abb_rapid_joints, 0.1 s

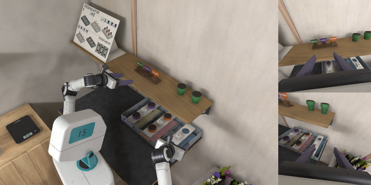R joints 143 59 -99 114 -82 68 39, 498 -184 1174, 75 31 -58, 38 -93 0, 81. L joints 137 50 -72 105 -104 103 56, 478 273 1304, 89 13 -43, 14 -99 0, 76. Torso joints 239. Base. Camera -77 -660 2153, 43 61 -66, 82 -57 -1
T_ROB_R: MoveAbsJ [143.1,58.9,-98.7,114.1,-82.0,68.1,39.4], vmax, fine, tool0;
T_ROB_R: g_MoveTo 80.7;
T_ROB_L: MoveAbsJ [136.8,49.6,-71.9,104.6,-104.2,103.2,55.6], vmax, fine, tool0;
T_ROB_L: g_MoveTo 76.3;
Set_torso [239.1];
Set_base [0.0,0.0,0.0];

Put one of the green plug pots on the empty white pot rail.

T_ROB_R: MoveAbsJ [144.1,53.7,-97.4,111.6,-84.2,66.1,43.6], vmax, fine, tool0;
T_ROB_L: MoveAbsJ [136.8,49.7,-71.9,104.6,-104.2,103.1,55.6], vmax, fine, tool0;
Set_base [-0.1,0.0,0.0];
